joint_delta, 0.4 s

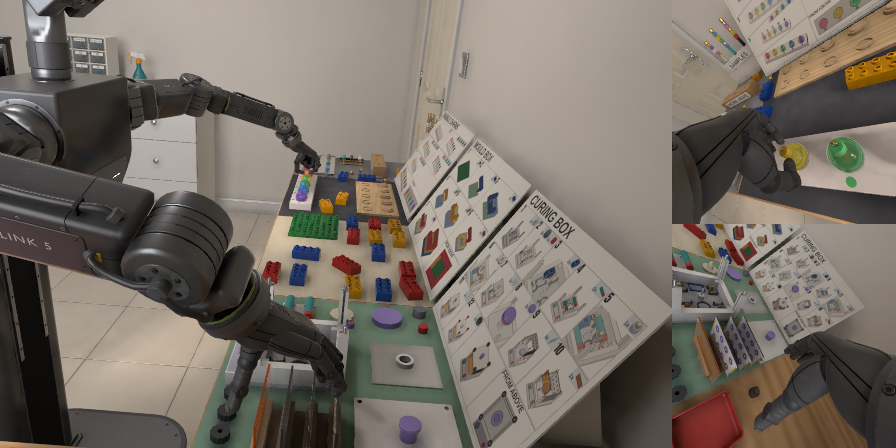R joints -35 107 25 79 131 -51 -43, 519 -483 167, 0 0 -100, 87 49 0, 81, tips 13 -10 103, 18 89 104, 3 90 105, -11 90 102, -24 88 86. L joints 95 81 -119 51 107 -35 -1, 456 725 45, 0 0 -100, -84 -53 0, 13, tips 15 -21 91, 14 -57 92, 6 -37 61, -8 -34 53, -18 -33 48. Torso joints 635. Base. Camera 558 -903 515, 0 93 -36, 100 3 8

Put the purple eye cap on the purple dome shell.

Rt500500500 L574538519576380439572501t500500500i500500500m500500501r500500502l501501501 B500500500
